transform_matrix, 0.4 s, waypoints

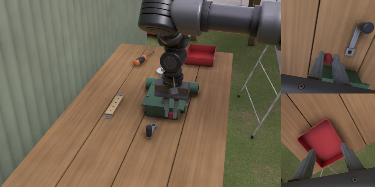R 589 -483 182, 0 0 -100, 98 -19 0, 54. L 478 110 67, 1 0 -100, 99 17 1, 18. Base. Camera 144 1074 721, 37 -79 -49, -91 -42 -1
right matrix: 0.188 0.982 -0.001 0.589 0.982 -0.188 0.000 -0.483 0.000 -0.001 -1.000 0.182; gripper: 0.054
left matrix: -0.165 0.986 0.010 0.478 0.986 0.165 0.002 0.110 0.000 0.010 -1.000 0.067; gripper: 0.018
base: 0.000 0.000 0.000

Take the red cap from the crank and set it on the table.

right matrix: 0.188 0.982 -0.001 0.590 0.982 -0.188 0.000 -0.483 0.000 -0.001 -1.000 0.182
left matrix: -0.165 0.986 0.004 0.417 0.986 0.165 0.003 0.093 0.002 0.005 -1.000 0.038; gripper: 0.000
